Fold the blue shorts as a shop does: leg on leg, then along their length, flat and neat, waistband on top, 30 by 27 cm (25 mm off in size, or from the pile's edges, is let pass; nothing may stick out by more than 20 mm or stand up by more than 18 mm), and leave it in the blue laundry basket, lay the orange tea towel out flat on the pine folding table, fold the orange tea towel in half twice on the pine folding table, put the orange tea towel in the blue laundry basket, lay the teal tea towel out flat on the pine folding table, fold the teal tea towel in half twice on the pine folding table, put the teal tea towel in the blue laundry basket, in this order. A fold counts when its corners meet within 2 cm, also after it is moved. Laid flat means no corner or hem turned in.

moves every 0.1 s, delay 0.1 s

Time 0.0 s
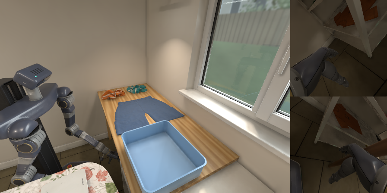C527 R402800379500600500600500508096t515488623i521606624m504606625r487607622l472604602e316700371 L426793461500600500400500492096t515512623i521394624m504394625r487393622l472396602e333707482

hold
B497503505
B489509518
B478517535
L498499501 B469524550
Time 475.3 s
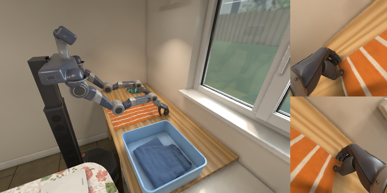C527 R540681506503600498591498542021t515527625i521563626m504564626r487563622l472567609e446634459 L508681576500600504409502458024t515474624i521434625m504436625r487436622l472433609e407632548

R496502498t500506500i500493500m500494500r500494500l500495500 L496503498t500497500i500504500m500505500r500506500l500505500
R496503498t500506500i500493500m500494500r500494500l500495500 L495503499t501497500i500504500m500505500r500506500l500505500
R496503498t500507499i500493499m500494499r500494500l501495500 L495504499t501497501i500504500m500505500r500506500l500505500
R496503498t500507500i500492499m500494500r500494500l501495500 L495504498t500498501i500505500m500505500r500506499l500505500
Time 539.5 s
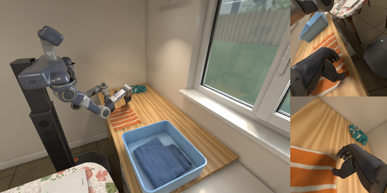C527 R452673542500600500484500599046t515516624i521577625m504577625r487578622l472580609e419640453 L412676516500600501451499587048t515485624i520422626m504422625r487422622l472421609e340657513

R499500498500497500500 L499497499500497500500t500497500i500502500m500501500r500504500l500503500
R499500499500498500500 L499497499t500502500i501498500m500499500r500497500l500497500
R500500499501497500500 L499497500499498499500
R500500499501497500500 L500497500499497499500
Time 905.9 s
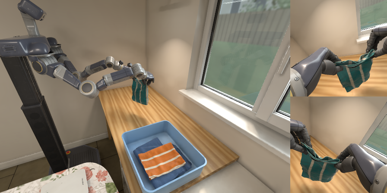C527 R500596490492589544568473568000t515536625i520551626m504551626r488547622l472588610e418580422 L477596513545589491432528432001t515464626i523449626m503447627r488453622l472451609e364591507

hold
hold
B505496498
B514488493
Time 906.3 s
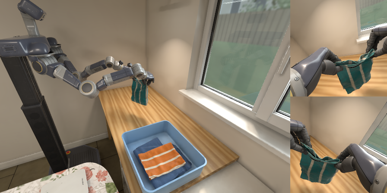C527 R500596490492589544568473568000t515536625i520551626m504551626r488547622l472588610e419580422 L477596513545589491432528432001t515464626i523449626m503447627r488453622l472451609e364591507

B525478488
B534470484
B541465482
B544462480
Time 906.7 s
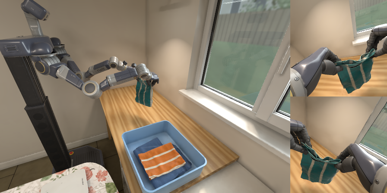C527 R515596479494589545571473565000t515536625i520551626m504551626r488547622l472588610e434579412 L493596502545589489429528435001t515464626i523449626m503447627r488453622l472451609e384590499

B545461479
L494497501500500500500 B542464480
L494497501 B536469483
R494497502 B528475487
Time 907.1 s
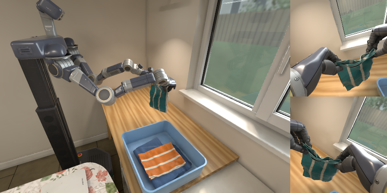C527 R540597458496589545575473560000t515536625i520551626m504551626r488547622l472588610e453580397 L520596482543589487425528440001t515464626i523449626m503447627r488453622l472451609e408591488

B519483491
B509492496
B503493494
B503485484
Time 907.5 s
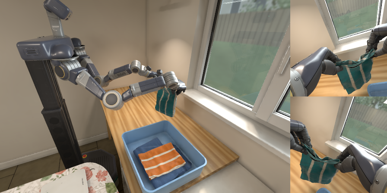C527 R548597450497589545576473559000t515536625i520551626m504551626r488547622l472588610e458580391 L529596475543589486424528441001t515464626i523449626m503447627r488453622l472451609e415591483

B506472470
B508461460
B509454455
B510453454
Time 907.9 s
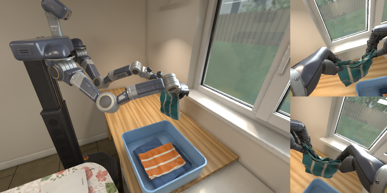C527 R551596421502589545582473551000t515536625i520551626m504551626r488547622l472588610e457580367 L534596448542589481418527449001t515464626i523449626m503447627r488453622l472451609e424590463

B509458458
B507467466
B504479478
B501492491
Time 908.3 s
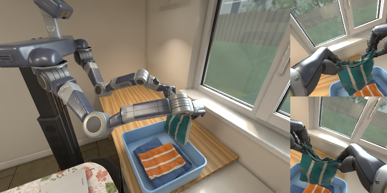C527 R554597380507589545587472541000t515536625i520551626m504551626r488547622l472588610e453580344 L540596409539589477413528459001t515464626i523449626m503447627r488453622l472451609e431591442

hold
hold
hold
hold
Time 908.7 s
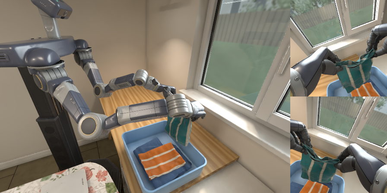C527 R553596381507589544587473541000t515536625i520551626m504551626r488547622l472588610e453580344 L539596410539589476413527459001t515464626i523449626m503447627r488453622l472451609e431591442

hold
hold
hold
hold
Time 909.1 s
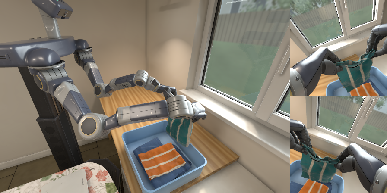C527 R553596379507589545587473540000t515536625i520551626m504551626r488547622l472588610e453580343 L540596408539589477413528460001t515464626i523449626m503447627r488453622l472451609e431590442

hold
hold
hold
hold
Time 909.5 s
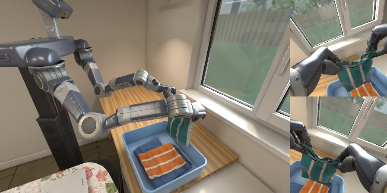C527 R553596380507589545587473540000t515536625i520551626m504551626r488547622l472588610e453580344 L540596409539589477413528460001t515464626i523449626m503447627r488453622l472451609e431590442

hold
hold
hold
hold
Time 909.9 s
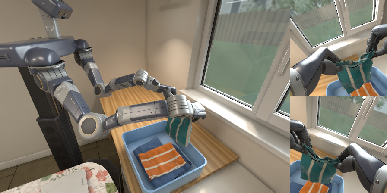C527 R553596379507589545587473540000t515536625i520551626m504551626r488547622l472588610e453580344 L540596408539589477413528460001t515464626i523449626m503447627r488453622l472451609e431590442

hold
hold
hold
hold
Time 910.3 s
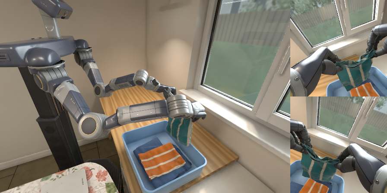C527 R553596380507589545587473540000t515536625i520551626m504551626r488547622l472588610e453580344 L540596408539589477413528460001t515464626i523449626m503447627r488453622l472451609e431590442

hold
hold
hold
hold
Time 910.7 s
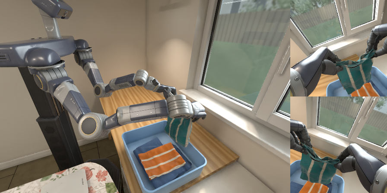C527 R553596380507589545587473540000t515536625i520551626m504551626r488547622l472588610e453580344 L540596408539589477413528460001t515464626i523449626m503447627r488453622l472451609e431590442

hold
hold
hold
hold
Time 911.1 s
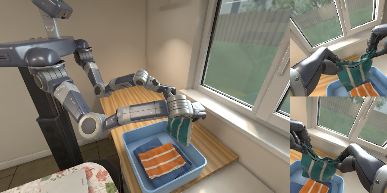C527 R553596380507589545587473540000t515536625i520551626m504551626r488547622l472588610e453580344 L540596408539589477413528460001t515464626i523449626m503447627r488453622l472451609e431590442

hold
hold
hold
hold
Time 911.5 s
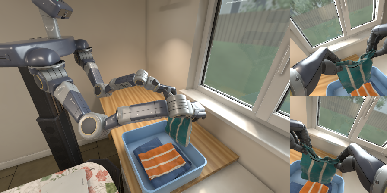C527 R553596380507589545587473540000t515536625i520551626m504551626r488547622l472588610e453580344 L540596408539589477413528460001t515464626i523449626m503447627r488453622l472451609e431590442

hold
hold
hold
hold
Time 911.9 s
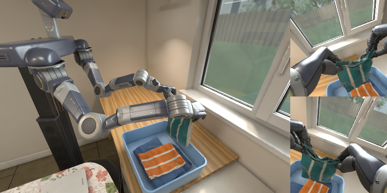C527 R553596380507589545587473540000t515536625i520551626m504551626r488547622l472588610e453580344 L540596408539589477413528460001t515464626i523449626m503447627r488453622l472451609e431590442

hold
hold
R500501502 L500501502
R503503504500499500500 L501503504500499500500
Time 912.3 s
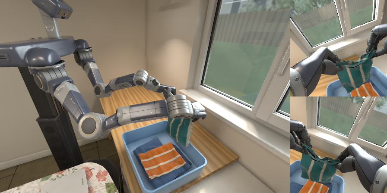C527 R553597380507589545587473540000t515536625i520551626m504551626r488547622l472588610e453580344 L540596408539589477413528460001t515464626i523449626m503447627r488453622l472451609e431590442

R505504506 L503505506
R505505507500499499500 L503506506500499499500
R505507507500498499500 L503507506500498499500
R505508507 L503508506
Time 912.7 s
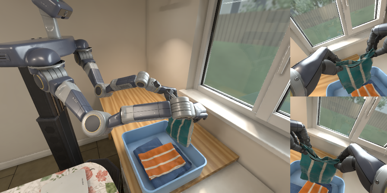C527 R556600382507589545586472542000t515536625i520551626m504551626r488547622l472588610e456579347 L542599410540589478414528458001t515464626i523449626m503447627r488453622l472451609e432591443

R505508507500499499500 L504508506500498500500
R505508507500498499500 L503509506500498500500
R505509507 L503510506500498499500
R504510507500498499500 L503511507
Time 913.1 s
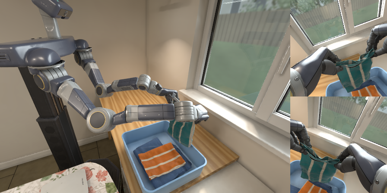C527 R559604385506589546585471544000t515536625i520551626m504551626r488547622l472588610e459578351 L544604413541589479415529455001t515464626i523449626m503447627r488453622l472451609e432592445

R503512506 L503511506500499500500
R503512505 L502512505500499500500
R503512505 L502513505
R502512505 L502513505
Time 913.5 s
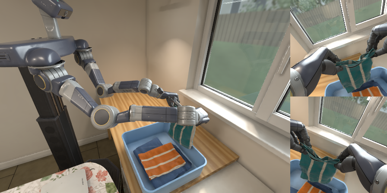C527 R562610386506589546584471545000t515536625i520551626m504551626r488547622l472588610e461577355 L546610415542589480416529454001t515464626i523449626m503447627r488453622l472451609e433593447

R501513506 L502513505
R501514505 L502513505
R500513503 L501514504
R499512503 L500513503
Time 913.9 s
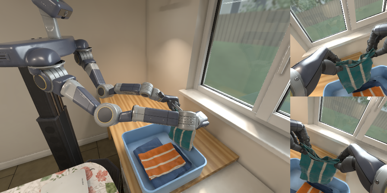C527 R563616388506589546584471545000t515536625i520551626m504551626r488547622l472588610e462577358 L548616416542589480416529455001t515464626i523449626m503447627r488453622l472451609e433595448

R498512502 L499512502
R498511502 L499511502
R498509502 L499509502
R497508501 L498509501
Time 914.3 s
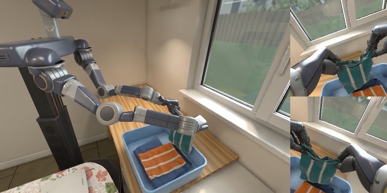C527 R563622388506589546584471545000t515536625i520551626m504551626r488547622l472588610e463577360 L548621416542589480416529454001t515464626i523449626m503447627r488453622l472451609e433596450

R497508501 L498508501
R497507501500499500500 L498507501
hold
hold
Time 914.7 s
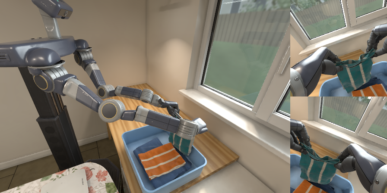C527 R564625388506589546584471546000t515536625i520551626m504551626r488547622l472588610e465575363 L548625416542589480416529454001t515464626i523449626m503447627r488453622l472451609e433596450

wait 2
L499499501
hold
R496497501
R495497501
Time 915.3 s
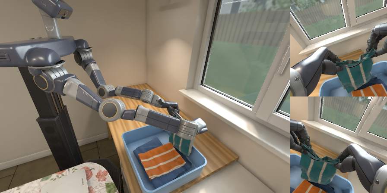C527 R563625388506589546584471546000t515536625i520551626m504551626r488547622l472588610e465575362 L548625416542589480416529454001t515464626i523449626m503447627r488453622l472451609e433596450

hold
R496498501
hold
hold
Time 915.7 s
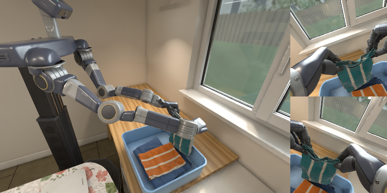C527 R563624388506589546584471546000t515536625i520551626m504551626r488547622l472588610e464576362 L548625416542589480416529454001t515464626i523449626m503447627r488453622l472451609e433596450

R496499501 L497500501
R492502498 L493503498
R487505495499500501500 L489506495500499501500
R484506494 L486506494
R484504494499500501500 L485504494499500501500
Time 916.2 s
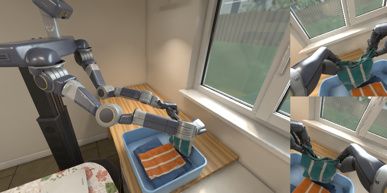C527 R560626386505589545584472546000t515536625i520551626m504551626r488547622l472588610e460582358 L545627415541589480416528454001t515464626i523449626m503447627r488453622l472451609e431598450

R484503494 L485503494
R485502494500500501500e489508488 L486502494499500502500
R485502494 L485503494
R485503494500500501500 L485504494
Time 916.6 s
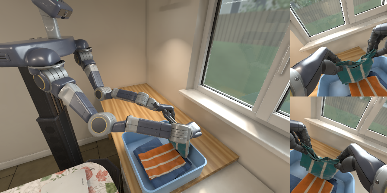C527 R554628383504589545585473546000t515536625i520551626m504551626r488547622l472588610e454588352 L539629412539590479415526454001t515464626i523449626m503447627r488453622l472451609e427601449

R484504494499500501500 L486504493
R485504494499500501500 L486504493499500501500
R485505493 L486505494
R487504494500500501500 L486505495
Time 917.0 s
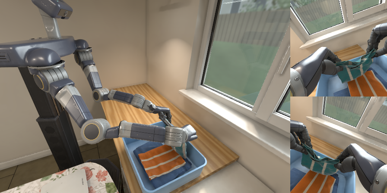C527 R548630380503590544585475546000t515536625i520551626m504551626r488547622l472588610e449592350 L534631409539590478415525453001t515464626i523449626m503447627r488453622l472451609e424602449

R491502497 L491502497500501501500
R496500500
L499499501
hold
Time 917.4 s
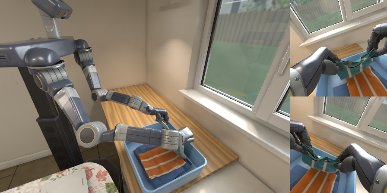C527 R545632379502590544585476546000t515536625i520551626m504551626r488547622l472588610e446594348 L530632407537590478415524454001t515464626i523449626m503447627r488453622l472451609e422604449

hold
hold
R499499501
hold
hold
R499499501
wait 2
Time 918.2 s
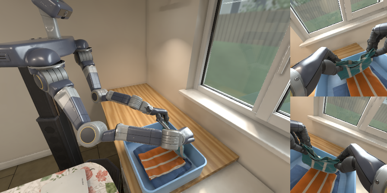C527 R545632379502590544585476546000t515536625i520551626m504551626r488547622l472588610e447594349 L530632407537590478415524454001t515464626i523449626m503447627r488453622l472451609e422604449

hold
R494502498499500500500 L494502498
R490506496 L490506496
R488508495500500501500 L488508495499500500500
R489507495500500501500 L489508496499499501500
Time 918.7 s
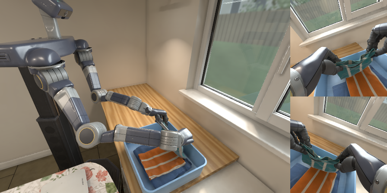C527 R543634377501590543585476547000t515536625i520551626m504551626r488547622l472588610e444596348 L528634405537590478415524454001t515464626i523449626m503447627r488453622l472451609e420605450

R489508495 L489509496
R490509496 L490509495
R490509496 L490509496e494501498
R490509496 L490509496
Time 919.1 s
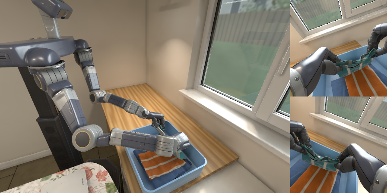C527 R539638375501590543585477546000t515536625i520551626m504551626r488547622l472588610e441598347 L524638403537590477415523453001t515464626i523449626m503447627r488453622l472451609e418606450

R490509496 L490510496
R490510496 L490510496
R490509496 L490509496
R490509496 L491509496
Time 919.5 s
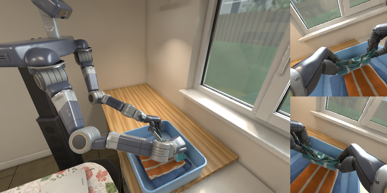C527 R535642373501590543585477546000t515536625i520551626m504551626r488547622l472588610e438601347 L520643401537590477415523453001t515464626i523449626m503447627r488453622l472451609e416607450

R490510496 L491510496
R490510496 L490510496
R490510496 L490510496
R490509496 L490510496
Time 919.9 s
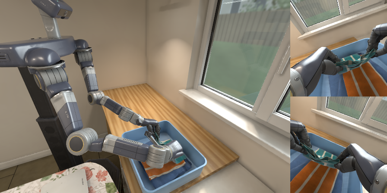C527 R531648371501590543585477547000t515536625i520551626m504551626r488547622l472588610e434604348 L516648399537590477415523453001t515464626i523449626m503447627r488453622l472451609e414608450

R491509496 L491510496
R491510496 L491510496
R491510496 L491510497
R490510496499500500500 L490510497
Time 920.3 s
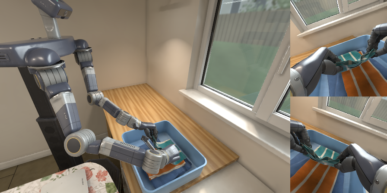C527 R527653368501590543585477547000t515536625i520551626m504551626r488547622l472588610e431606348 L512653397537590477415523453001t515464626i523449626m503447627r488453622l472451609e412609450

R490510496e495501497 L490509496
R490509497 L490509496
R490509496 L490510496
R490509496 L490510496
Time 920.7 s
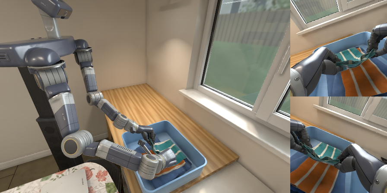C527 R524657366501590543585477547000t515536625i520551626m504551626r488547622l472588610e428607348 L508657395537590477415523453001t515464626i523449626m503447627r488453622l472451609e411609451

R490509496 L490509496
R490509495 L490508496
R490508495 L490509496
R490507496 L490508496
